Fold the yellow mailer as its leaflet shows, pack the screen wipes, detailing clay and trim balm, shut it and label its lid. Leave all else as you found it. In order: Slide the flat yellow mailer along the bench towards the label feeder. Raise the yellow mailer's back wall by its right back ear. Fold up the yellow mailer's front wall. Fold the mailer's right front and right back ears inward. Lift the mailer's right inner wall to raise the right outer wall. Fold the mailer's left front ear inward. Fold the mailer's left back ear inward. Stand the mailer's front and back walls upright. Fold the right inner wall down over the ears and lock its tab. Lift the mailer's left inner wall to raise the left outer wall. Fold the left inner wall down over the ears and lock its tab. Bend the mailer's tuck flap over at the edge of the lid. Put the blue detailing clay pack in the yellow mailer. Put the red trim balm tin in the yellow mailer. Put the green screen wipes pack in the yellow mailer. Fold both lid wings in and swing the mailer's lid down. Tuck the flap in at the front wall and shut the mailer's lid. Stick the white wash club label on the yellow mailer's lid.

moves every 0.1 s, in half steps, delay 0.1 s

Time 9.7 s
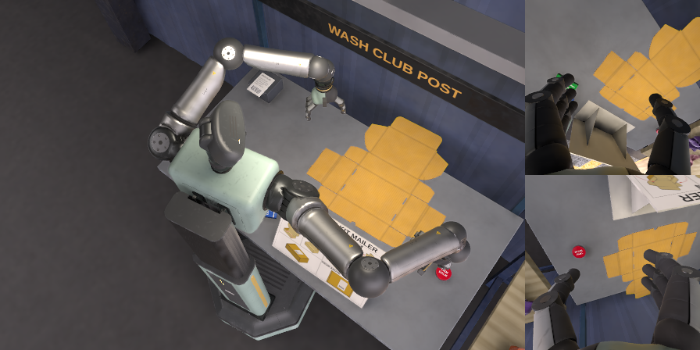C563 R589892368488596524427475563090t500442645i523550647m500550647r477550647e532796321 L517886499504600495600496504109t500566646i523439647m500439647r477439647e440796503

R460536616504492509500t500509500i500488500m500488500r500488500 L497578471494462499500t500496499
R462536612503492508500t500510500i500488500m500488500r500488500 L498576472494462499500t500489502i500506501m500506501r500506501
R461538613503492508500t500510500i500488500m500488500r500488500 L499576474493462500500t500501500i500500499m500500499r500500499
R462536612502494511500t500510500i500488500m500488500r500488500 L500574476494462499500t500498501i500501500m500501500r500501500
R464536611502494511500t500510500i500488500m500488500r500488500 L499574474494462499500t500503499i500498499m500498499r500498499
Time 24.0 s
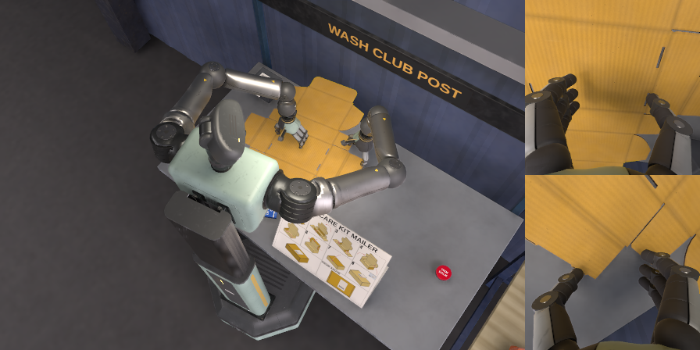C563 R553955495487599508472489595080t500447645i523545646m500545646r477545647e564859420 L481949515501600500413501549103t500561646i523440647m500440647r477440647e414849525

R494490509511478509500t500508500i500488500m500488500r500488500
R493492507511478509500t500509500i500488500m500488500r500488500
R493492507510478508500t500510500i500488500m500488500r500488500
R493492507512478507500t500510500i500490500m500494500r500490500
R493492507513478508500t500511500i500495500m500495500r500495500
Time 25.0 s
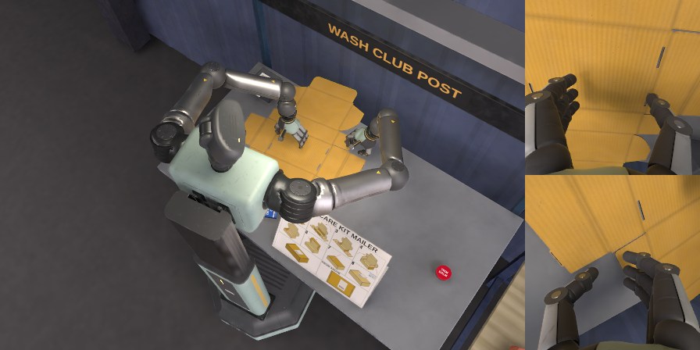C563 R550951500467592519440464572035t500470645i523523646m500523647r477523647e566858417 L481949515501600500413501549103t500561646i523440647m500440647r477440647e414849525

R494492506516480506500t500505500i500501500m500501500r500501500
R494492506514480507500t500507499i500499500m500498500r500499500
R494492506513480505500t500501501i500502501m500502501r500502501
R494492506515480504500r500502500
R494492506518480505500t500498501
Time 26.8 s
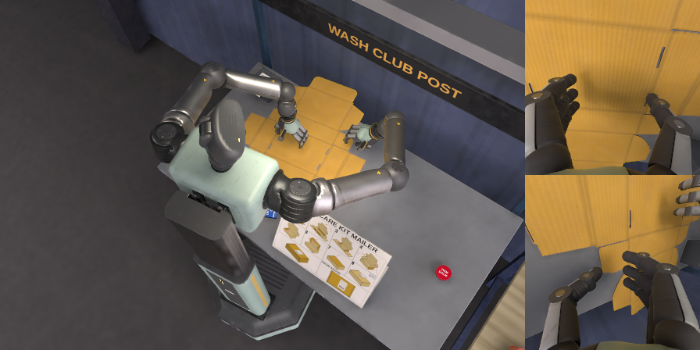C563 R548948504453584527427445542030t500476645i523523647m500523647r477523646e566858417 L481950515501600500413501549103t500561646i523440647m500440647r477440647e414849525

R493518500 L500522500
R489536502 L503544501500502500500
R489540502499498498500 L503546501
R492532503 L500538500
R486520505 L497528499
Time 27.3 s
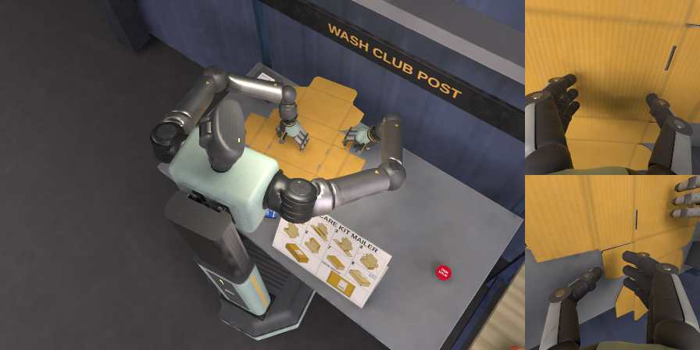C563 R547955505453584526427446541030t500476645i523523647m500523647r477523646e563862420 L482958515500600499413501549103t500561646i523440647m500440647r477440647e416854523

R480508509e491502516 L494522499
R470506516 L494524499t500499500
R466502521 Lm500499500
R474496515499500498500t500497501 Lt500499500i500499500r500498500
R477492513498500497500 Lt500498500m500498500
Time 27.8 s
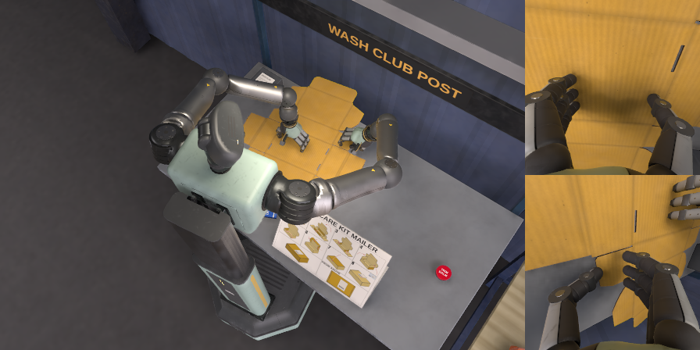C563 R542956507454585526426447542031t500474645i523523647m500523647r477523646e562862422 L482958515501600500413501549104t500563645i523441647m500441647r477442647e416855523

R481490511497500495500t500502500 Li500498500r500497500
R482486510496498493500t500505500 Lm500497500
R482480510493498490500t500508499 Lt500497501r500497500
R481476511493500486500t500510498 Lt500497501i500498500m500497500r500497500
R477474513492500484500t500512498
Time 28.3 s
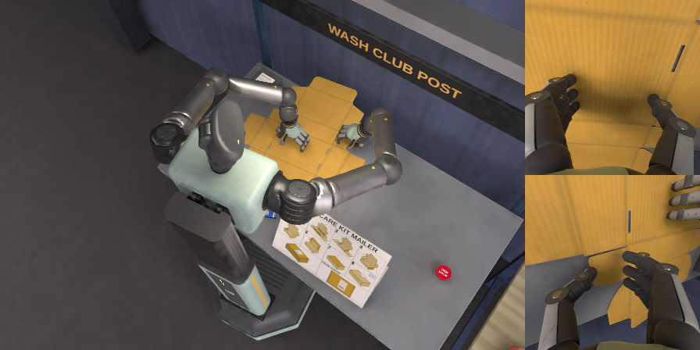C563 R540953509463590521421457545038t500467647i523523647m500523647r477523646e562859425 L482958515501600500413501549104t500563644i523441647m500441647r477441646e416855523

R472474516490498482500t500514497 Lm500497500r500496500
R466474518488498479500t500515497 Lt500496502i500498500
R463474520487500477500t500517496
R458476524487500477500t500518496 Li500497500m500497500
R455480526484498477500t500519495 Lm500497500r500496500
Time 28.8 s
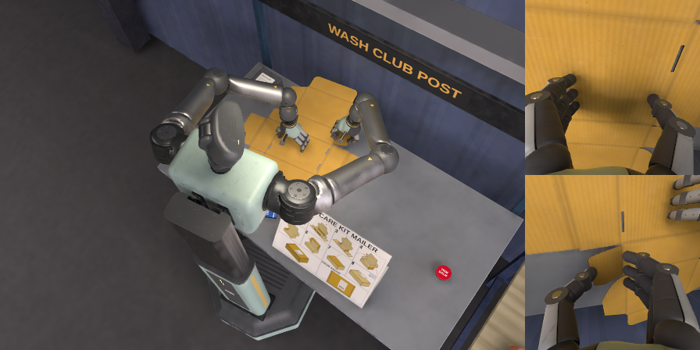C563 R536946511483598510415480549037t500468646i523523647m500523647r477523646e557853437 L482958515501600500413501549104t500562645i523440647m500440647r477440647e416855523

R450486526484498477500t500520495e445470576
R458492524490498482500t500520495e454472560 Lt500496501
R496494505507498510500t500520495e515490487
R540496485521500539500
R572518471530500555500 Lr500502500
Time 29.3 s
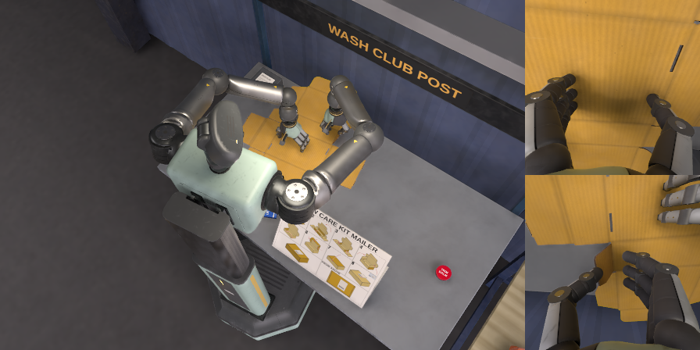C563 R531941514492600505413491549022t500484642i523523647m500523647r477523646e556848440 L482958515501600500413500549105t500561645i523438647m500438646r477436647e417855522

R580534472533500560500t500499501 Lr500503500
R561542483535500559500t500489504 Li500500499r500504500
R537542494533500555500t500487504 L494524499m500499500
R507536503525500541500t500489503 Li500499500r500503500
R485526513515502522500 Li500501500
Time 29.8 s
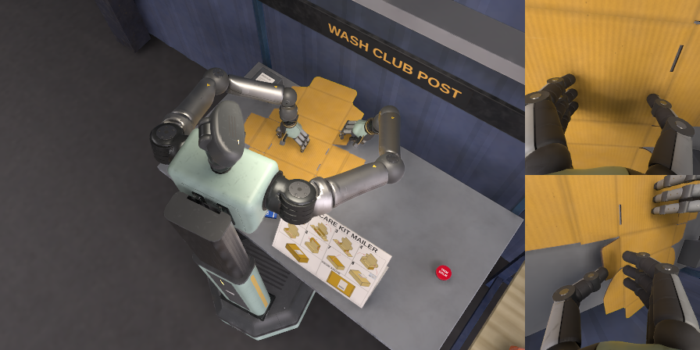C563 R545950510445578530432437538025t500480644i523523647m500523647r477523646e562861424 L482958515501600500413501549105t500562645i523439646m500440646r477439646e416855522

R474520515507500510500t500496501 Li500501501
R470514516t500498501 Lr500502501
R472508512t500502500
Rt500505500 Lt500493502m500496500
R481502503t500508499 Lt500492502m500495500r500499501
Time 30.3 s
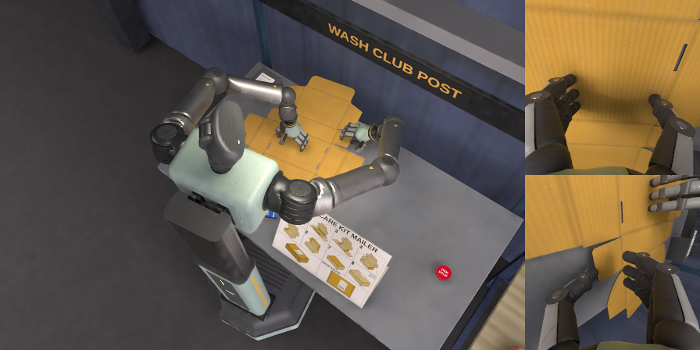C563 R543954512441573534436432536038t500468646i523523647m500523647r477523646e560863425 L482958516502600500413502549106t500565644i523440647m500441647r477442646e415855523

Rt500510499 Lt500491502r500498501
Rt500512499 Lt500490502m500499500
R481500503498500501500t500513498 Lt500489502m500502500r500496500
R479498502492496491500t500514498 Lt500488502
R475492502487494480500t500514498 Lm500502500r500495500
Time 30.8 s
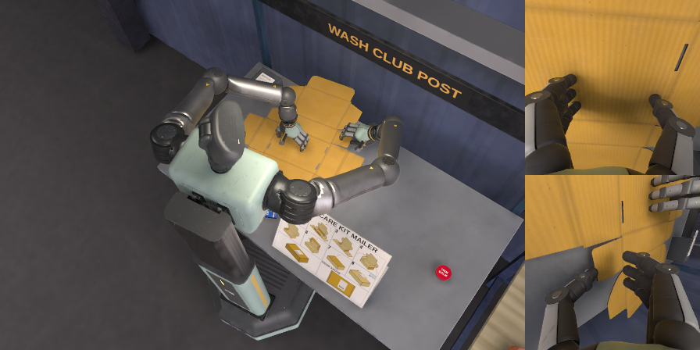C563 R543954512442575533435433537035t500470646i523523647m500523647r477523646e560863425 L482958516502600500413502549109t500565644i523441647m500438647r477443647e415855523

R471484507485496474500t500514498 Lt500487502i500499500
R466480511483498471500 Li500499500r500495500
R463480513479498469500t500512497 Lt500487502i500499500
R458478516479498466500t500512497 Lt500486502m500501500r500495500
R454478517482498469500t500511497 Lr500494500
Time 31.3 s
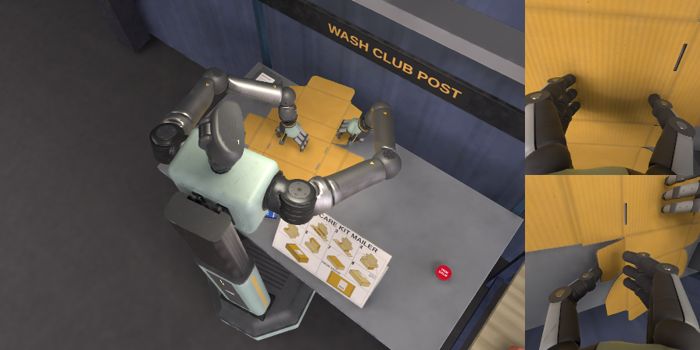C563 R540949513466592519419461544030t500476645i523523647m500523647r477523646e559854432 L482958516502600500413501549107t500564644i523440646m500439646r477442646e415855523

R454482517484498472500 Lt500486502
R453486520484500472500 Lt500485502m500502500
R460486520484500472500t500505500
R466482521485500474500t500501500
R476484511490500482500t500498501e459474550 Li500502501m500502501r500495501
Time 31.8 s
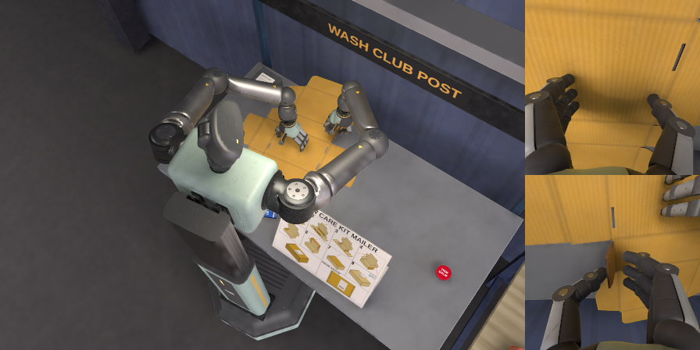C563 R530944518492600504412491547022t500484643i523523647m500523647r477523646e548849449 L481958516501600500413501549105t500562644i523438646m500439646r477440646e416855523

R508484490506500508500t500497501e525476480 Lt500486502
R546490469520502537500t500495501 Li500503501
R572514461529500553500t500495501
R576530470527500551500t500494501 Lr500497500
R550524485517500532500 Lt500487502i500503500
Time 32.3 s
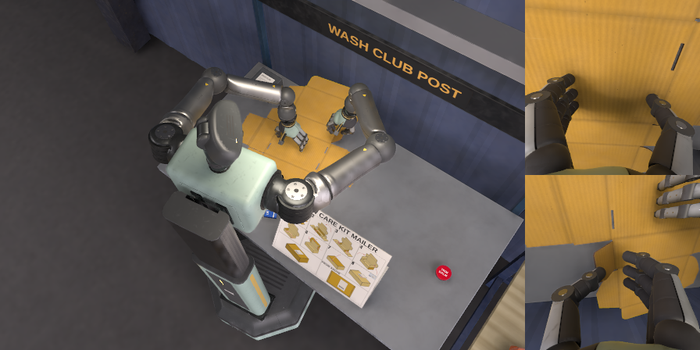C563 R538943513470594516417466544026t500479644i523523647m500523647r477523646e561851431 L481958516502600501413501549102t500561645i523439647m500441647r477439647e415855523

R515508497507500510500
Lt500488502
Lr500497499
Li500501500
Lt500489502r500498499
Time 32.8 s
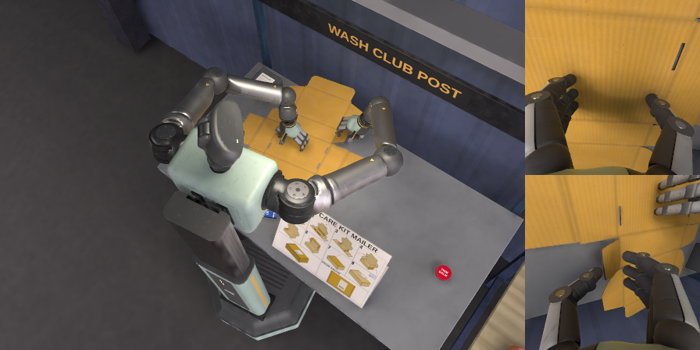C563 R541945512462590521421456542030t500476645i523523647m500523647r477523646e562853428 L482958516501600500413501549102t500560645i523440647m500441647r477438647e416855523

R503502501 Lm500500501
R504502502 Lt500489503m500499501r500502500
Lr500503500
R500500500 Lt500490502
hold
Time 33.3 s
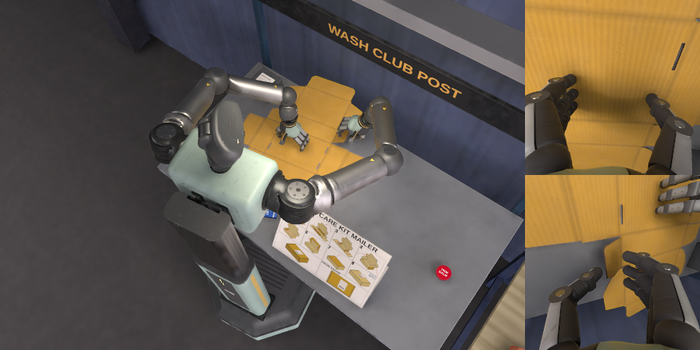C563 R542945512462590521421456542030t500476645i523523647m500523647r477523646e562853429 L482958516500600500413500549102t500561646i523441646m500441647r477439646e417854523

Li500500501m500498500
R503506501504500509500
R511518502517500532500 Lt500491501i500499500
R513528505524500542500
R500532507518500534500 Lt500492501
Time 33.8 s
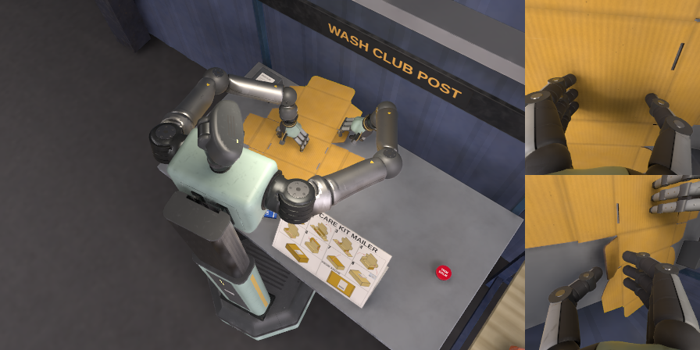C563 R544949513445579529431438537030t500476645i523523647m500523647r477523646e561858427 L482958516500600500413500549102t500560646i523440646m500441646r477439646e417854523

R485526513511500519500 Lm500498501
R481520511506500508500 Lt500492501
R486512507 Li500499501
R494506502 Lt500493501
Lm500497500
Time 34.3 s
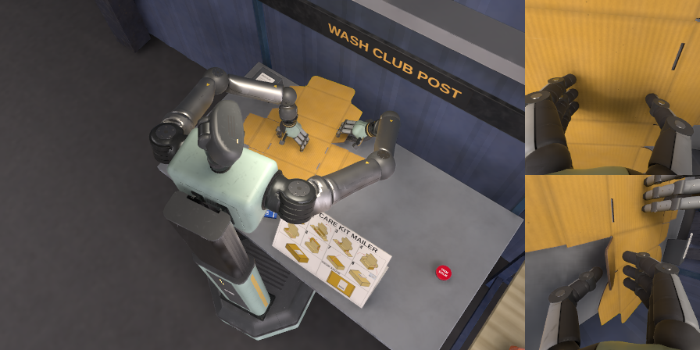C563 R540953515439572533436430534030t500476645i523523647m500523647r477523646e557863430 L482958516501600500413501549102t500560645i523440647m500441647r477440646e416854523

Lt500494501i500499500
Lt500494501
Lt500495501
hold
R498498501
Lt500495501
Lt500496501m500496500
R497500499
hold
Rt500505500m500495500 Li500498500
Rt500520497m500483495 Lt500497502
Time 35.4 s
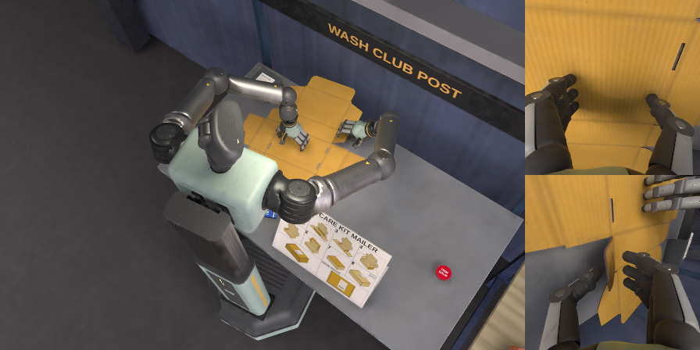C563 R540953515439572533436431534030t500476645i523523647m500523647r477523646e558863430 L482958516501600500413501549102t500561645i523440647m500441647r477440646e416855523

Rm500483494
Rm500483493 Lm500495500
Rm500485493 Lt500497501
Rt500507498m500484491
Rt500511497
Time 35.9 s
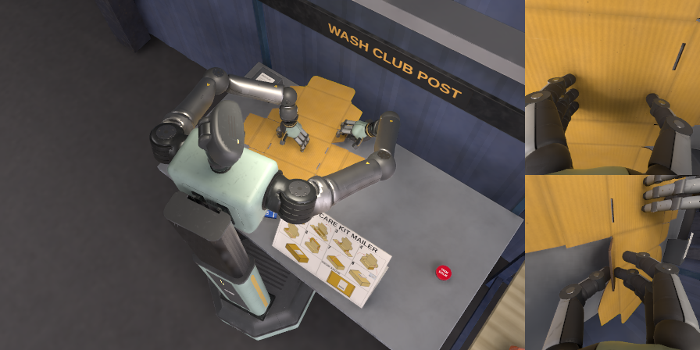C563 R540953515439572533436431534000t500491644i523523647m500507642r477523646e558863430 L482958516501600500413501549102t500561646i523439647m500441647r477440646e416855523

Rt500515495 Lt500497500i500501499m500494499
Rt500518493 Lt500498500m500493499
Rt500519492 Li500501500
Rt500519490
hold
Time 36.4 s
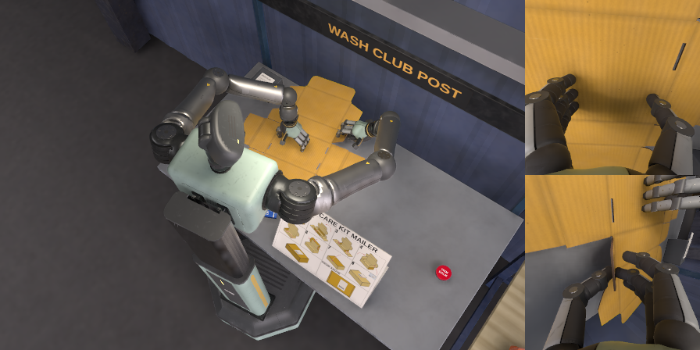C563 R540953515439572533436431534000t500495644i523523647m500510643r477523646e558863430 L482958516501600500413501549103t500562645i523440646m500441646r477440646e416855523

hold
Lm500499500
Lm500504501r500500501
R496500501
Lt500497502
Lm500503500
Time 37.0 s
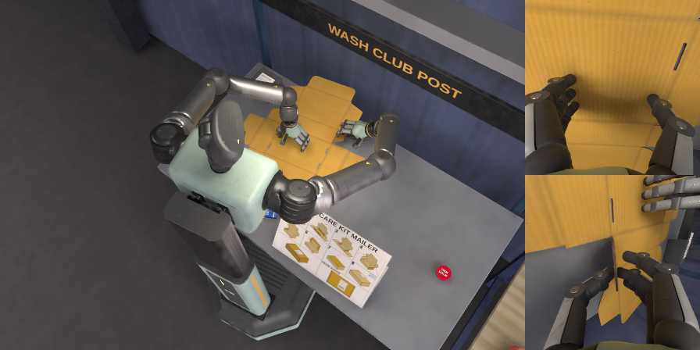C563 R540953515439572533436431534000t500496644i523523647m500511643r477523646e558863430 L483958515501600500413501549107t500563644i523441646m500438647r477440646e416855523

R496500501 Lt500496502m500503500
Lm500503500
Li500498501
R494496502498500497500 Lm500502500
R487490502496500491500 Lt500495501
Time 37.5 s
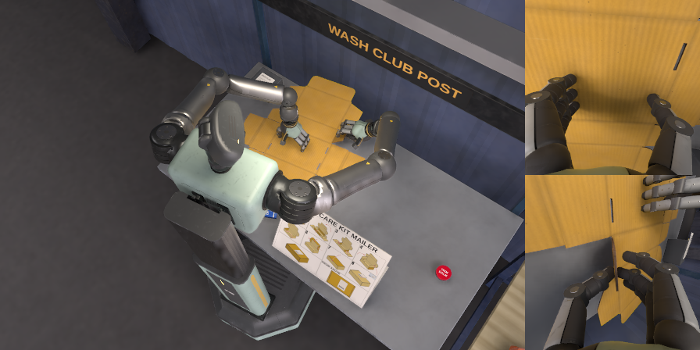C563 R540953515439573532436431534000t500496643i523523647m500511643r477523646e558863430 L483958515501600500413501549104t500562645i523441647m500440646r477440647e417855523

R477482501492500477500 Li500498500m500501500
R467474498486502458500 Lm500499500r500499500
R456470491485502445500
R448472480487504441500
R447480468494506444500
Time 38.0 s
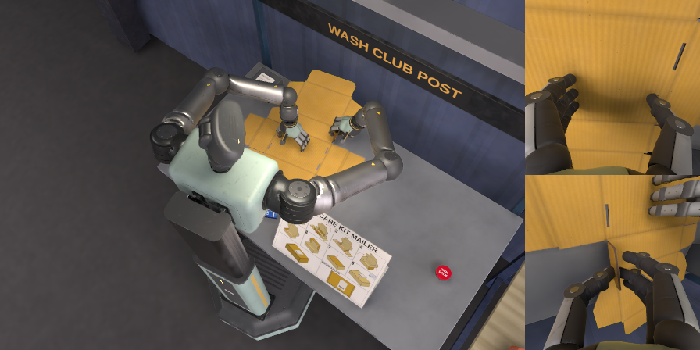C563 R532947514473593525416464542000t500497643i523523647m500512643r477523646e562856427 L482958515501600500413501549104t500562645i523440647m500440646r477439646e417855523

R446488456501506448500
R447500447507506454500
R448514444512506461500 Lr500501501
R455528448515504468500
R463536453519502478500 Lt500497501
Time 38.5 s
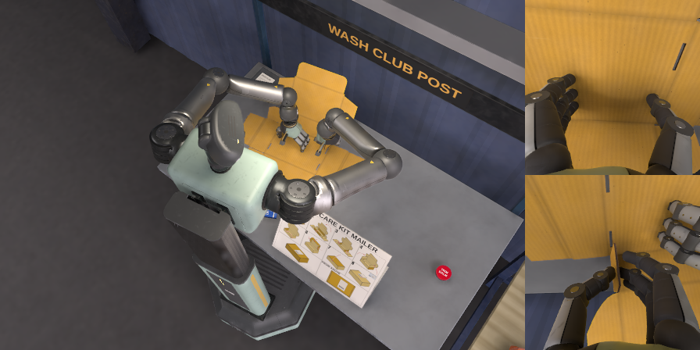C563 R521947503514593535411496546000t500497643i523523647m500512643r477523646e561858427 L482958515501600500413501549104t500561645i523439647m500440646r477439647e417855522

R474538462520500487500 Lm500499501
R483534471516500492500
R489524481509500496500 Li500500501
Lt500497500i500500501r500502500
R499498503493498504500 Li500501500
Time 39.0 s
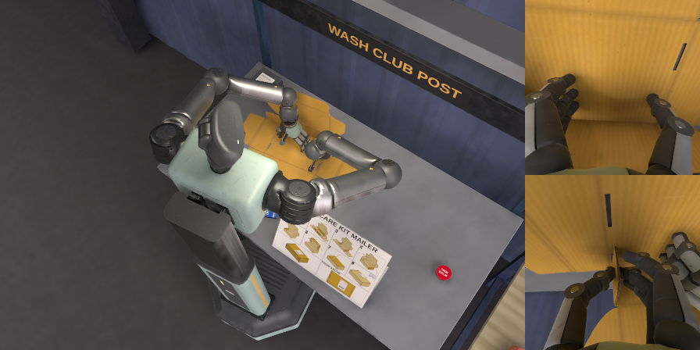C563 R518952497521586547411497546000t500497643i523523647m500512643r477523646e562863422 L482958515501600500413501549104t500562645i523439647m500441647r477440647e416855523

R512478518483496514500 Lm500498500
R527464537477494523500
R542464551475492534500 Lt500496501
R539474546481494532500e507466510
R523486528 Lt500496502i500502500m500498500
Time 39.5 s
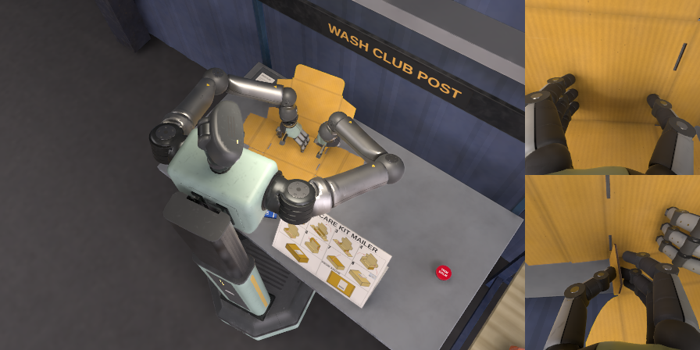C563 R524945506499595530411485543000t500498643i523523647m500513643r477523646e563855424 L482958515501600500413501549104t500562644i523439647m500441647r477440646e416855523

R505496511498498504500
hold
Lm500497500
R507498503504500509500t500499500m500488495
R521496503506496527500t500499500m500499500
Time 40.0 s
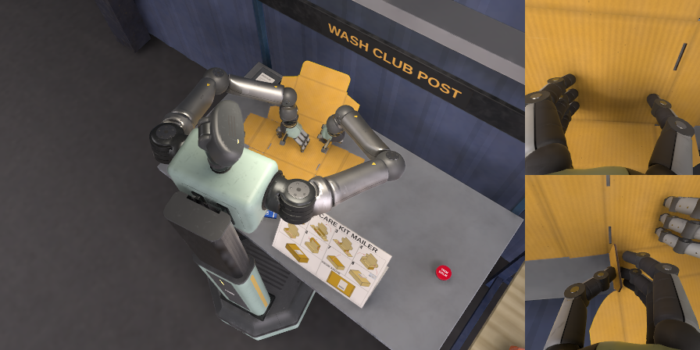C563 R525945507494595530411481542000t500497643i523523647m500513644r477523646e564855424 L482958515501600500413501549104t500562645i523440646m500441646r477440646e417855522

R533488495509494535500i500501500m500501500r500501500 Lt500495501r500501501
R527476479510496529500 Li500502500m500497500
R513458469508490512500t500501499i500502500m500501500r500502500 L493512500r500501501
R499442469509478492500t500500499i500502500m500501500r500502500 L491486504500498500500
R484438470512466475500t500497500i500505500m500504500r500505500 L499458520e498472508
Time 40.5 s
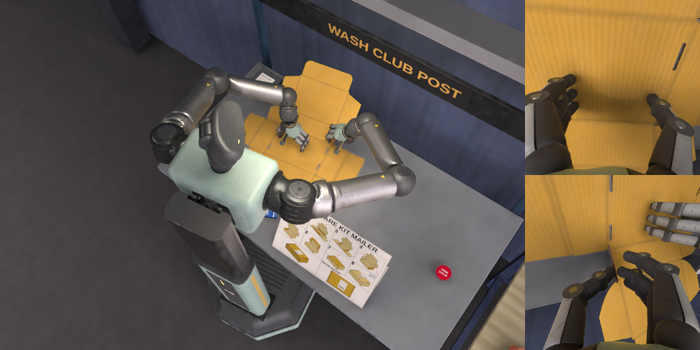C563 R531936502475590535412464530001t500496643i523525647m500514644r477525646e570852409 L482958516501600500413500549103t500559645i523441646m500438647r477440647e415854523

R470450462513458465500t500487501i500508500m500510501r500508500 L520438547t500501500i500499500m500501500e515458504
R460464455514452459500t500479502i500510500m500515502r500511500 L534444569t500503499r500499499e535458495
R454476454511452459500t500476501i500511499m500517502r500512500 L541470576m500502500e546478483
R451478456508452458500t500478501i500512500m500516502r500513500 L538494571
R445478458508450458500t500482500i500512500m500515501r500513500 L525520548
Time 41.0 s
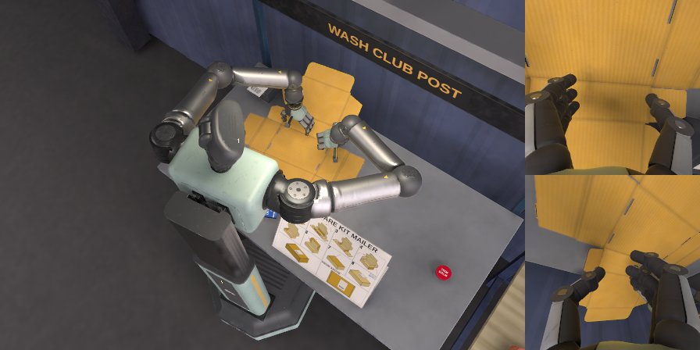C563 R521926491493592539401499486041t500474645i523537647m500532646r477538647e572845408 L491947533501600500413501549104t500561645i523440646m500440646r477440646e424846521

R439482457504452459500t500484500i500512500m500514500r500513500 L510532522t500501500
R434480453503452457500t500486500i500512500m500513500r500512500e476474582 L500534507
R433482454500452457500t500486500i500512500m500513500r500512500e462444615 L497530502
R435484454498454458500t500486500i500512500m500512500r500512500e437424639 L496526498
R439488457495458460500t500488500i500510500m500510500r500510500e409426651 L496516498
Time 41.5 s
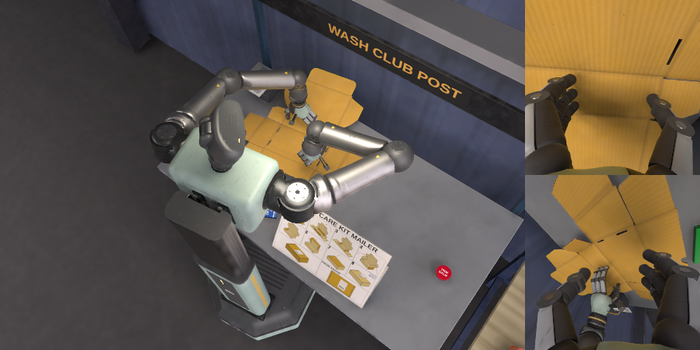C563 R504921479511590542425535445080t500454645i523555647m500551647r477557647e563834433 L493956536501600500413501549104t500562645i523440646m500440646r477440646e428851517

R447496464495466467500i500506500m500506500r500506500e393440638 L493496493
R452502468494470470500i500502500m500502500r500501500e370438626 L491478487
R454510468495472472500i500499500m500499500r500499500e350440613 L488470482
R458544478497478478500i500497500m500498500r500498500e348474593 L476458458
R465584487495488486500m500497500r500497500e366516566 L461454432
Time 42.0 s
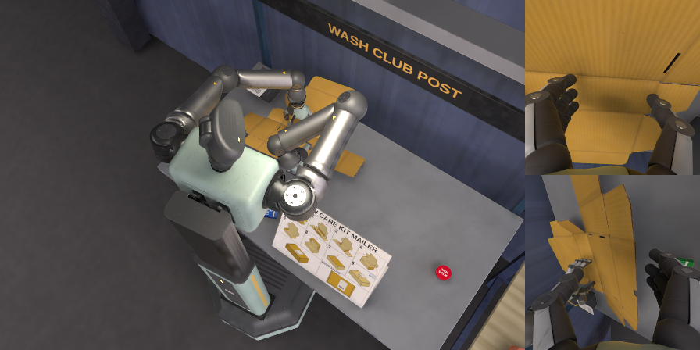C563 R492925471523587544455550426092t500446645i523559647m500556647r477561647e525820466 L489950531501600500413501549105t500562645i523440646m500440646r477440646e423848521

R477598498497494492500i500497500r500497500e415544538 L456466421
R492590510499498498500i500497500r500497500e481558511 L459488424
R508568523i500497500r500497500e527542494 L474512447
R517544532i500497500r500497500e555530482 L490528475
R513520523i500497500r500496500e551518483 L498534489498500501500
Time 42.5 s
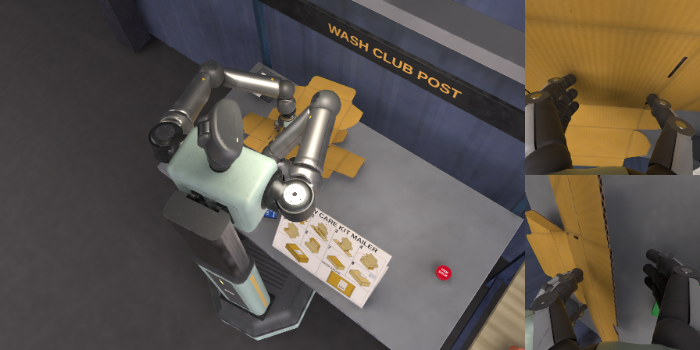C563 R491946476525586544458550424091t500445645i523555647m500554647r477557647e518832470 L481949516501600500413501549105t500562645i523440646m500440646r477440646e414849525

R504506507 L498534494
R498496501r500497500 L497528499
R498494501e525506490 L496528498
R503494508495500503500m500499500e550502478 L497528499
R508496516490500507500e565492471 L499530498
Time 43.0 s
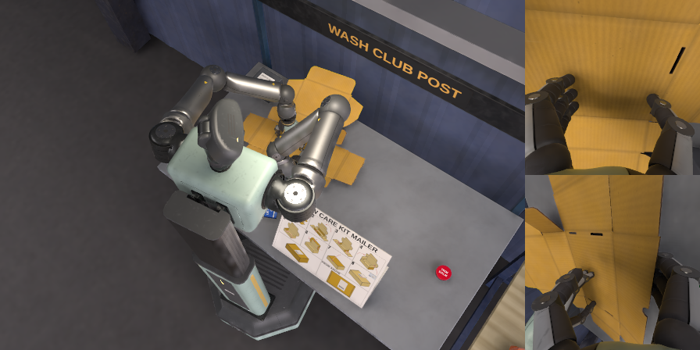C563 R492947478524587542458549423091t500445645i523554647m500554647r477554647e525833467 L481956516502600499413502549105t500562645i523439646m500440646r477440646e414853524

R511496524485500510500i500498500m500498500r500498500e576492459 L499532498i500502501
R511496524482500512500i500498499e577496453 L497530499
R506496515487500509500r500497500e550500466 L496524501i500501501
Ri500497500m500497500 Lt500497501r500500501
Ri500497500
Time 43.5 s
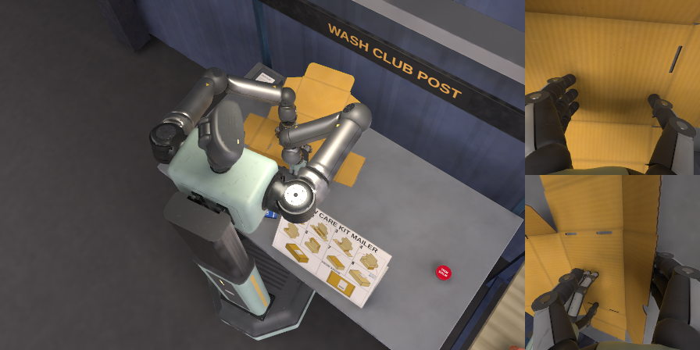C563 R494947482518593533456538419091t500445645i523554646m500554647r477554646e539833459 L481959515501600500412501548105t500564644i523440646m500440646r477440646e415855523

Rr500497500
R502496506498500501500t500497500i500500501m500499500r500499500 Lt500496502m500499501
R518490527492500506500t500494500i500504500m500504500r500503500
R534484550484498508500t500491500i500509500m500508500r500508500
R541486564482498510500t500489500i500512500m500511500r500510501 Lt500496501
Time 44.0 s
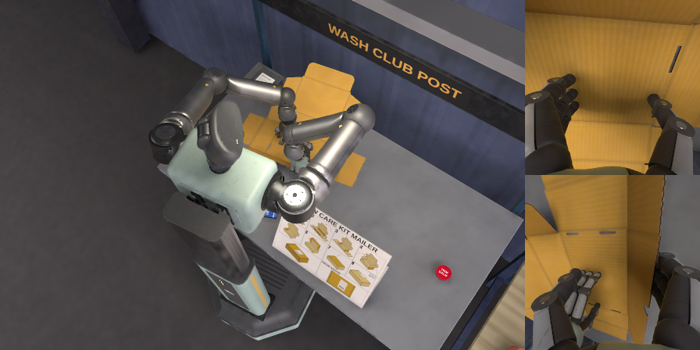C563 R497945486515595527455531416101t500441645i523560646m500560646r477560646e543830455 L481958516501600500412501548105t500563645i523439647m500440647r477440647e416855523

R541492571484498508500i500510501m500513500r500513501 Lt500496501
R538502571490500507500t500489500i500509501m500513500r500513500 L494524499
R533510562495500503500t500489500i500510500m500507501r500508500 Lt500495501
R524512546m500504500r500504500e491506508 Li500502500
R518512534i500500501m500499501r500499501e488500511
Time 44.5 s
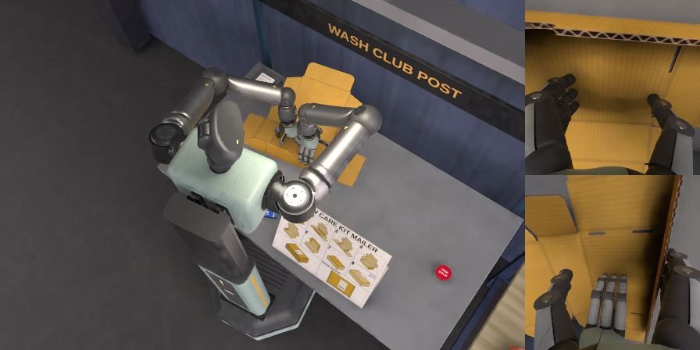C563 R506946502509598518455520413126t500426645i523583644m500582644r477582644e545829454 L481958516501600500412501548105t500563645i523439647m500440647r477439647e415855523

R510508518i500495503m500495503r500495503e493502507 Lr500501500
R503502505i500494503m500493504r500494503
R500494490i500493503m500492504r500493504
R498488475i500492503r500491504 Lt500494502i500502501
R498488461i500494501m500491503
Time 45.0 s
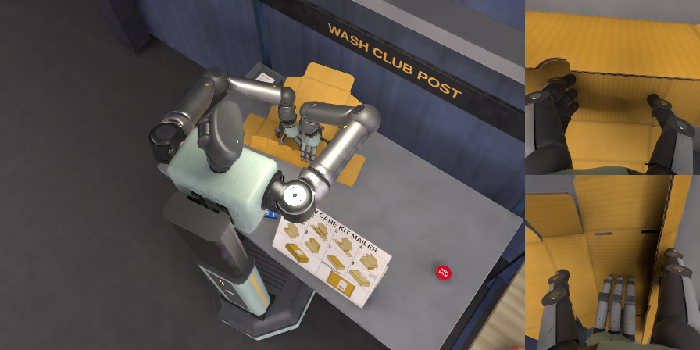C563 R506945501509598518454521413126t500424645i523578646m500578646r477578646e545828453 L481958516501600500412501548105t500563645i523440646m500440647r477439646e416854523

R501492448500500500500i500495500r500496501 Lr500502500
R513504441501502509500i500496500m500494502r500494501e554518444 Le502512496
R528516438503504519500i500499500m500496501r500496500e579534413 Le502512496
R536522435502504525500m500497500r500498499e580528397 Lm500501500r500501501
R537520437502504525500i500501500r500501499e573532386
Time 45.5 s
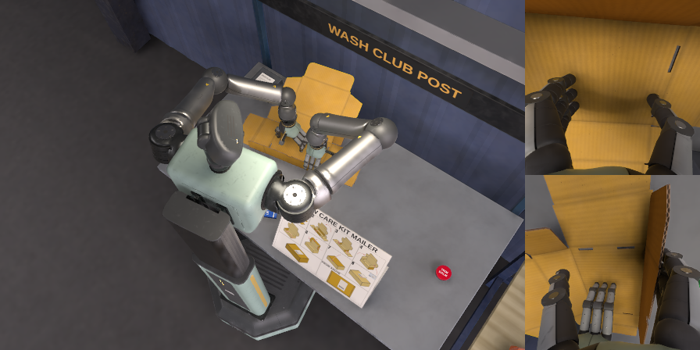C563 R511947486498598520450516415126t500424645i523573646m500571648r477570648e561832436 L481958516501600500412501548105t500562645i523440647m500440647r477440646e416854523

R549516433503508527500i500501500m500500499r500503499e571538358 Lt500493502
R564512430505512528500m500503499 Lt500493501
R566506448505512521500m500504499r500502500e536518372
R562502470502510511500e519514410
R548502504501510502500
